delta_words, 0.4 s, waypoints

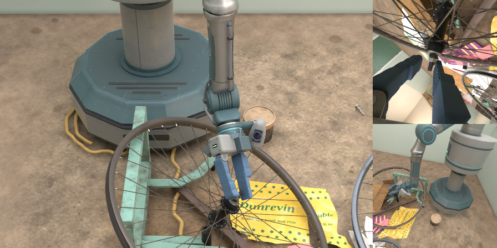R 123 1051 886, 19 54 -82, 78 42 47, 30. Camera 1285, -1 68 74, 100 2 0

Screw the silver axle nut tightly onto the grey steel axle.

R right 6 up 21 away 8 tipaway 1 cw 2 tipright 2 open 3
